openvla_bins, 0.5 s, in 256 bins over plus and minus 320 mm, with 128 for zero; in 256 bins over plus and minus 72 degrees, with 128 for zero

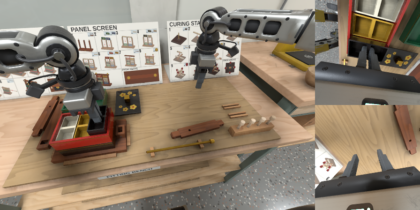R 161 -97 529, 0 69 72, -8 72 -69, 50. L -182 35 398, 2 69 72, -17 -71 68, 7. Base. Head -10 46. Camera 447, 0 -69 -72

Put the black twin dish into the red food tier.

128 128 128 128 128 128 115 128 136 136 128 128 128 0 128 128 128 128 128
